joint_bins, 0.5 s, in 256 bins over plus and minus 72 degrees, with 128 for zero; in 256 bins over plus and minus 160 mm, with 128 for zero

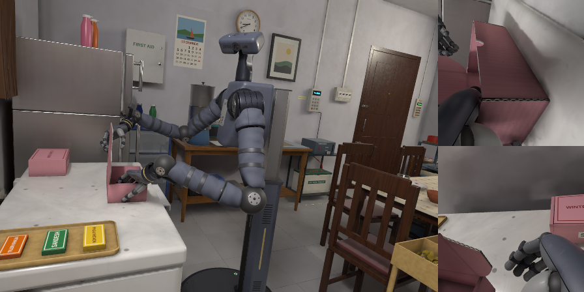R joints 40 29 -34 90 75 -61 31, 586 -60 992, -25 72 -65, 96 27 -8, 41, tips 15 18 124, 21 75 125, 4 75 125, -13 75 122, -27 78 109. L joints -7 26 -2 119 47 -57 -73, 485 222 869, 61 13 -78, -29 95 -7, 4, tips 13 -39 123, 20 -58 123, 3 -59 125, -13 -61 121, -27 -61 109. Torso joints 742. Base. Camera 313 1218 1281, -15 -97 -19, -99 13 10

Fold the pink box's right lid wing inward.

128 128 128 128 128 128 128 110 128 128 128 128 128 128 128 128 128 128 128 128 128 128 128 128 127 128 129 125 127 131 0 127 128 128 128 129 127 128 129 127 128 128 128 128 128 128 128 128 128 128
